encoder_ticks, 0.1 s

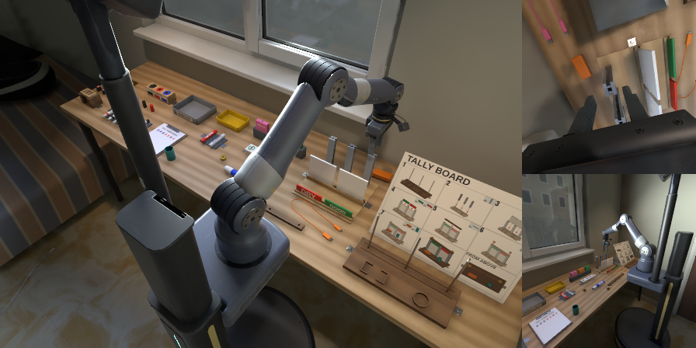R joints 13 53 58 0 69 -103, 621 -134 978, 0 0 -100, -100 1 0, 44. Torso joints 554. Base. Camera -342 -417 1792, 54 45 -71, 61 -79 -4
2201,2652,2709,2047,2830,876,44,554,0,0,2048

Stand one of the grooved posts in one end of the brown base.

2201,2656,2714,2046,2821,876,38,554,0,0,2048
